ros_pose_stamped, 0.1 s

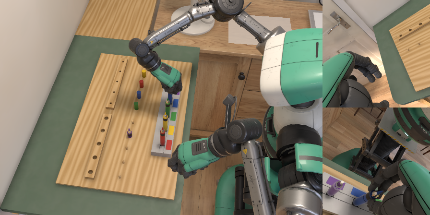R 486 -136 116, 1 0 -100, -99 11 -1, 7, tips 14 35 124, 24 59 125, 5 55 124, -10 42 56, -22 42 51. L 381 249 280, 0 -1 -100, -99 -15 1, 42, tips 15 -18 124, 23 -75 125, 6 -75 125, -10 -40 66, -21 -39 59. Base. Camera 387 698 1121, 9 -59 -80, -99 -15 0
right_pose: {position: {x: 0.4858, y: -0.1362, z: 0.1164}, orientation: {x: -0.669, y: 0.744, z: -0.003, w: 0.002}}
right_gripper: {position: 0.0071}
right_thumb: {thumb_x: 0.0143, thumb_y: 0.0353, thumb_z: 0.1239}
right_index: {index_x: 0.0239, index_y: 0.0594, index_z: 0.1253}
right_middle: {middle_x: 0.0055, middle_y: 0.0552, middle_z: 0.1245}
right_ring: {ring_x: -0.0103, ring_y: 0.0423, ring_z: 0.0562}
right_little: {little_x: -0.0219, little_y: 0.0417, little_z: 0.0510}
left_pose: {position: {x: 0.3809, y: 0.2486, z: 0.2795}, orientation: {x: 0.757, y: -0.653, z: 0.002, w: 0.005}}
left_gripper: {position: 0.0418}
left_thumb: {thumb_x: 0.0151, thumb_y: -0.0181, thumb_z: 0.1243}
left_index: {index_x: 0.0234, index_y: -0.0748, index_z: 0.1255}
left_middle: {middle_x: 0.0063, middle_y: -0.0750, middle_z: 0.1252}
left_ring: {ring_x: -0.0103, ring_y: -0.0402, ring_z: 0.0663}
left_little: {little_x: -0.0213, little_y: -0.0395, little_z: 0.0591}
base: {forward: 0.0000, left: 0.0000, turn_left: 0.000}

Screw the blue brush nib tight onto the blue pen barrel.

right_pose: {position: {x: 0.4852, y: -0.1372, z: 0.1170}, orientation: {x: -0.473, y: 0.881, z: 0.001, w: 0.003}}
right_gripper: {position: 0.0000}
right_thumb: {thumb_x: 0.0166, thumb_y: 0.0452, thumb_z: 0.1209}
right_index: {index_x: 0.0223, index_y: 0.0516, index_z: 0.1225}
right_middle: {middle_x: 0.0055, middle_y: 0.0531, middle_z: 0.1236}
right_ring: {ring_x: -0.0106, ring_y: 0.0425, ring_z: 0.0560}
right_little: {little_x: -0.0212, little_y: 0.0409, little_z: 0.0516}
left_pose: {position: {x: 0.3807, y: 0.2485, z: 0.2795}, orientation: {x: 0.757, y: -0.653, z: 0.002, w: 0.005}}
left_thumb: {thumb_x: 0.0152, thumb_y: -0.0173, thumb_z: 0.1239}
left_index: {index_x: 0.0234, index_y: -0.0749, index_z: 0.1254}
left_middle: {middle_x: 0.0062, middle_y: -0.0750, middle_z: 0.1251}
left_ring: {ring_x: -0.0103, ring_y: -0.0403, ring_z: 0.0664}
left_little: {little_x: -0.0210, little_y: -0.0395, little_z: 0.0591}
